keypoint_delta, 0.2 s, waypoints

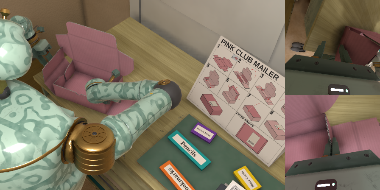R -109 1089 891, 26 77 58, 91 0 -41, 2. L -399 1058 1024, 42 89 -18, 81 -45 -36, 45. Base. Camera 1118, 0 78 63, 100 0 0

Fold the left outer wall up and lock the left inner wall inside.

R499507501506499498498499501 L504499497518484492508501496 B500500500
